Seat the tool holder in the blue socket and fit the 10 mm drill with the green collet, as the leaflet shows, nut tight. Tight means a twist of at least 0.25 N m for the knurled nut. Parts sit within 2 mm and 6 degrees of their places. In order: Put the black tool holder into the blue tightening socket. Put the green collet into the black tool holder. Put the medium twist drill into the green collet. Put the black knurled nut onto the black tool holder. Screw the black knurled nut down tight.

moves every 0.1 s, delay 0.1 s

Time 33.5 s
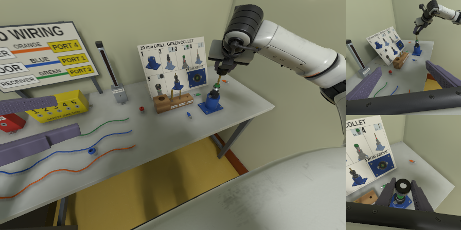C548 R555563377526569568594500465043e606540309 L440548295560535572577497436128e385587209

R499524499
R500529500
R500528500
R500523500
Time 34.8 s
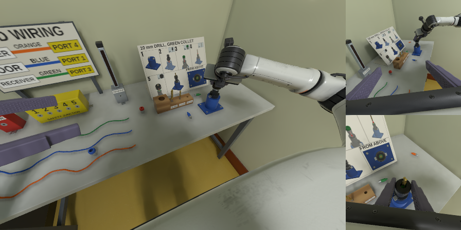C548 R555582377526568568594500465043e608546307 L440548295560535572577497436128e385587209

hold
hold
hold
R500501500495500502500
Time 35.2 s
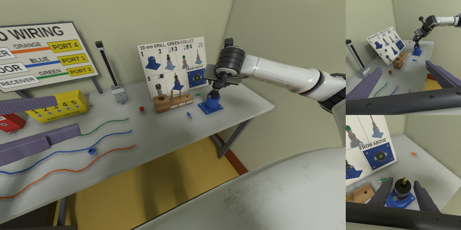C548 R555582377526569568594500465060e608546307 L440548295560535572577497436128e385587209

R500502499490500504500
R499501499487500505500
R499502498485500506500
R499502498484500506500
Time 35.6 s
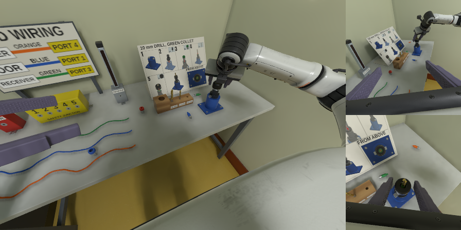C548 R555583376521580556594500465060e607545307 L440548295560535572577497436128e385587209

R499502498484500506500
R499502497484500506500
R499502497485500506500
R499501498485500506500
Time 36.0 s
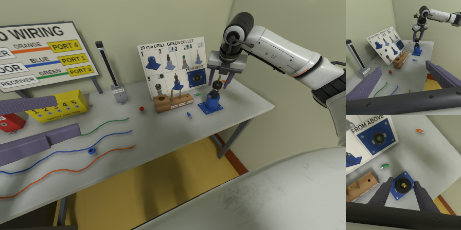C548 R555583375513593534594500465060e605544310 L440548295560535572577497436128e385587209

R499502498484500506500
R499502498484500506500
R499501498486500505500
R500501498488500504500e491493506
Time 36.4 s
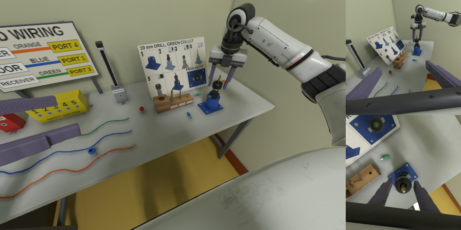C548 R554584374504599511594500465060e599543314 L440548295560535572577497436128e385587209

R500501498491496503500
R500500500496477501500e498492502
R500500500499457500500
R500499500500448500500
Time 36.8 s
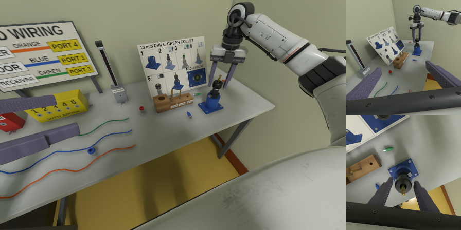C548 R554584374500600500599500489060e596539316 L440547295560536572577497436128e385587209

R500500500500446500500
R500500500501446500500
R500500500501450500500
R500500500500469500500
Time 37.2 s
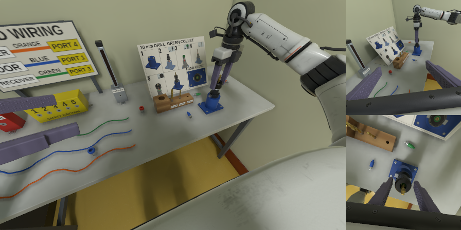C548 R554584373500600500576500565060e597539316 L440547295560536572577497436128e385587210

hold
hold
R500500500500500500460
R500500500500500500460
R500500500500500500460
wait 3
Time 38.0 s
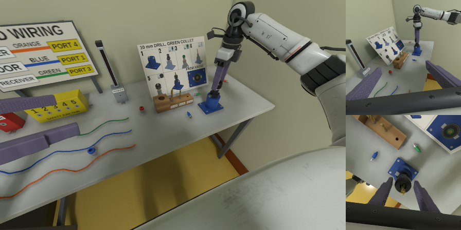C548 R554584374500600500563500578060e597538316 L440547295560535572577497436128e385587210

hold
R500500500500500500460
R500500500500500500490
R500500500500500500490
R500500500500500500490
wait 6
R500500500500522500500
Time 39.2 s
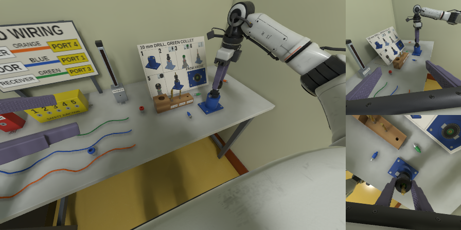C548 R554584373500600500563500578043e597538316 L440547295560535572577497436128e385587210

R500500500500543500500
R500500500500549500500
R500500500500550501500
R500501500500550501500
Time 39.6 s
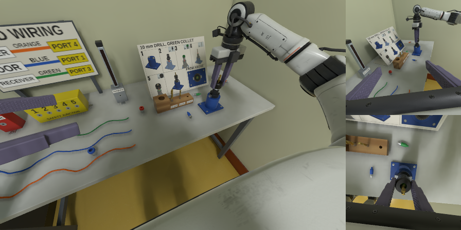C548 R554584373500600500596500527043e596539316 L440547295560535572577497436128e385587210

R500501500500550500500
R500501500500550500500
R500501500500549501500
R500500500500549501500e503494499
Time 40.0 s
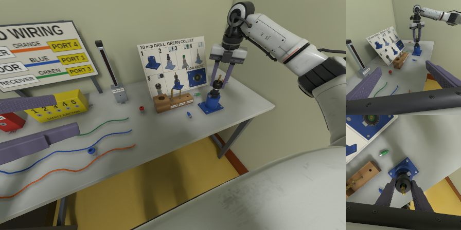C548 R554584373500600500588500453043e596540316 L440547295560535572577497436128e385587210

R500501500500550500500
R500501500500550500500
R500501500500550500500
R500500500500550500500e502497499
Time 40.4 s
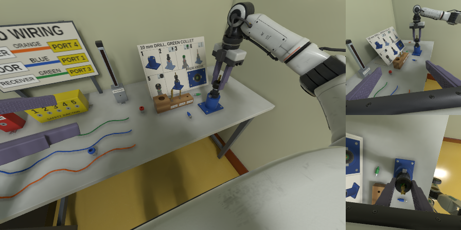C548 R554584374500600500531500405043e596539316 L440547295560535572577497436128e385587209

R500500500500550500500
R500500500500550500500
R500500500500546500511
R500500500500528500500
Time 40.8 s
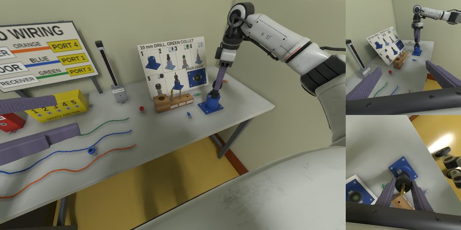C548 R554584373500600500456500410043e597538316 L440547295560535572577497436128e385587209

R500500500500510500500
hold
R500500500500496500500
R500500500500476500500
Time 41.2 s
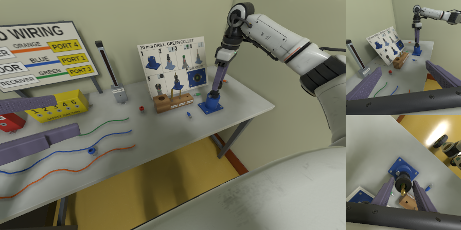C548 R554584373500600500442500418054e597539316 L440547295560535572577497436128e385587209

R500500500500456500500
R500500500500448500500
R500500500501447500500
R500500500501447500500
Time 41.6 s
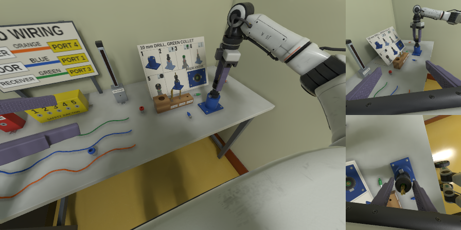C548 R554584373500600500504500400054e597539316 L440547295560535572577497436128e385587209

R500500500500447500500
R500500500500446500500
R500500500500446500500
R500500500500447500500
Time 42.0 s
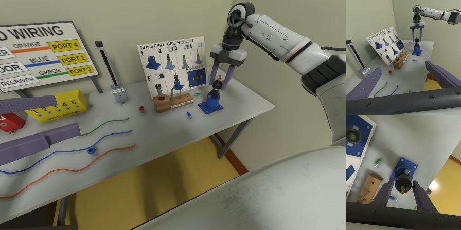C548 R554584373500600500576500435054e597538315 L440547295560535572577497436128e385587209

R500500500500447500500
R500500501500446500500
R500500501500446500500
R500500500501447500500
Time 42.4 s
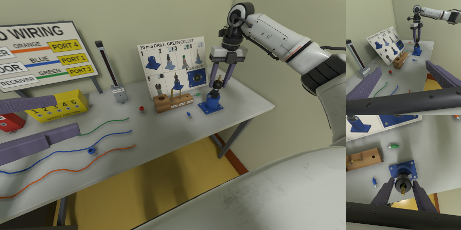C548 R554584374500600500599500512054e597538316 L440547295560535572577497436128e385587209

R500500500501447500500
R500500500500446500500
R500500500500446500500
R500500500500447500500
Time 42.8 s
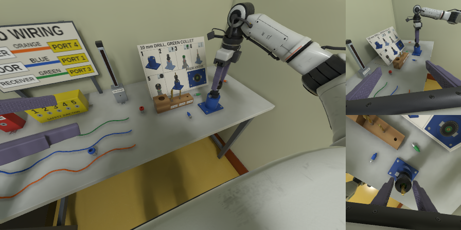C548 R554584374500600500558500581054e597538315 L440547295560535572577497436128e385587209

R500500500500447500500
R500500500500447500500e501496500
R500500500500446500500
R500500500500446500500
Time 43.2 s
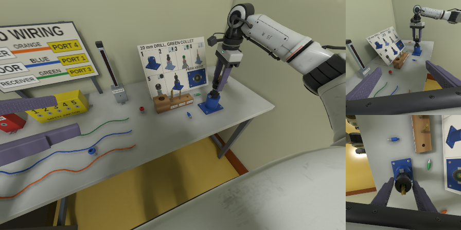C548 R554585374500600500480500598054e597538315 L440548295560535572577497436128e385587209

R500500500500447500500
R500500500500447500500
R500500500500447499500
R500500500500447499500
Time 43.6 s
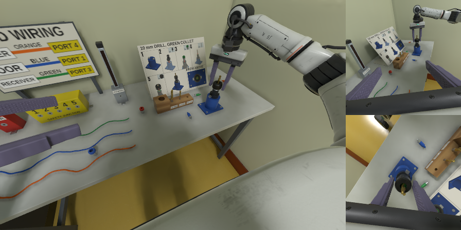C548 R554585374500600500415500552054e597537315 L440548295560535572577497436128e385587209

R500500500500446500500
R500500500500446500500
R501500500500450500500
R500500500500469500500
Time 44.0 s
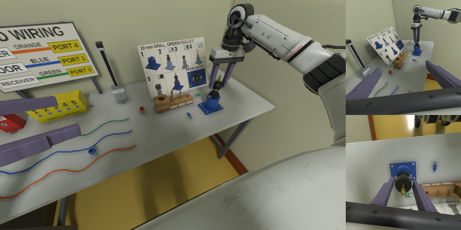C548 R554585374500600500404500473054e597537315 L440548295560535572577497436128e385587209

hold
hold
R500500500500500500460
R500500500500500500460
R500500500500500500460
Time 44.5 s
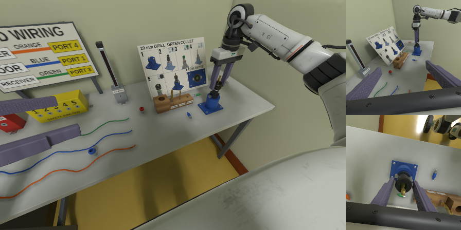C548 R554585374500600500410500456054e597537315 L440548295560535572577497436128e385587209

R500500500500500500460
R500500500500500500490
R500500500500500500490
R500500500500500500490
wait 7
R500500500500523500500
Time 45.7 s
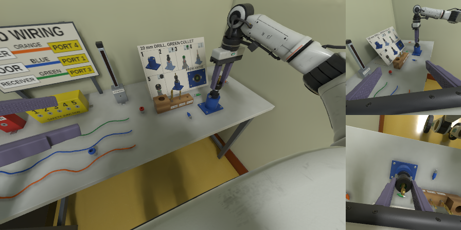C548 R554585374500600500410500456042e597537315 L440548295560535572577497436128e385587209

R500501500500546500500
R500501500500553500500
R500501500500554500500
R500501500500554500500e501498499 Le499500500
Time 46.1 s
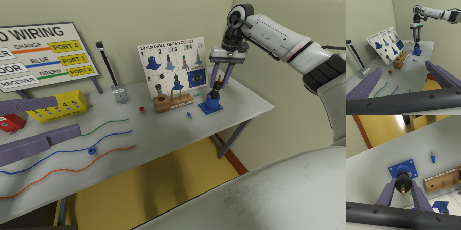C548 R554585374500600500402500520042e597538315 L440548295560535572577497436128e385587209

R500501500500553500500
R500501500500553500500
R500501500500554500500
R500501500500554500500
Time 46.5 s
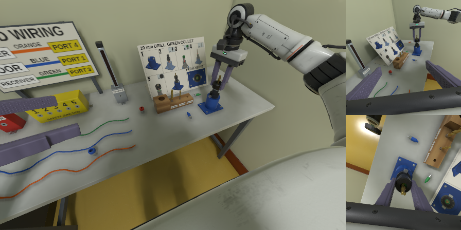C548 R554585374500600500448500586042e597537315 L440548295560535572577497436128e385587209

R500501500500554500500
R500501500500553500500
R500501500500553501500
R500501500500554501500
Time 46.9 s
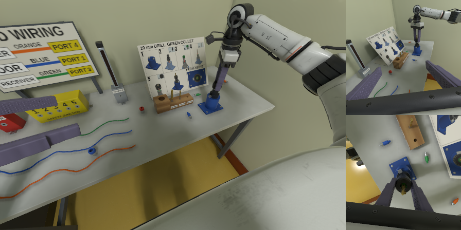C548 R554585374500600500528500596042e597538315 L440548295560535572577497436128e385587209

R500501500500554500500
R500501500500554500500
R500501500500553500500
R500501500500553500500e501498500
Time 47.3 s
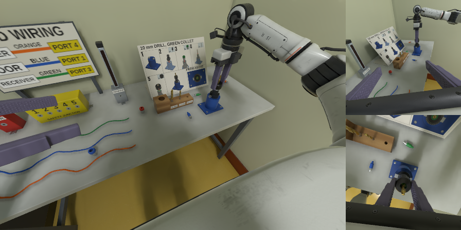C548 R554585373500600500585500553042e597539315 L440548295560535572577497436128e385587209

R500501501500554501500
R500501501500554501500
R500501500500554500500
R500501500500554500500
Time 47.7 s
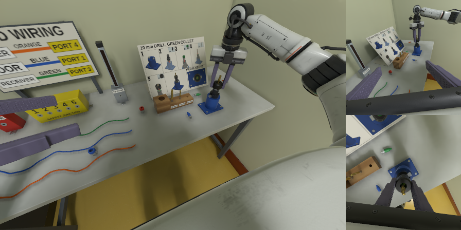C548 R554585373500600500593500464042e597538316 L440548295560535572577497436128e385587209

R500501500500553501500
R500501500500553501500
R500501501500554500500
R500501500500554500500
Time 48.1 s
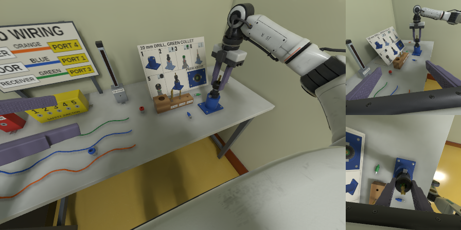C548 R554585373500600500537500407042e597539316 L440548295560535572577497436128e385587209

R501501500500553500500
R501501500500553500500
R500501500500550500511
R500501500500531500500e501497500
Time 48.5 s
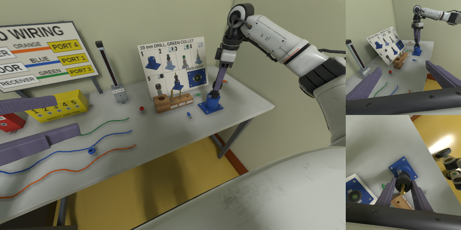C548 R554585373500600500458500409042e597540316 L440548295560535572577497436128e385587209

R500500500500511500500
hold
R500499500500496500500
R500500500500476500500
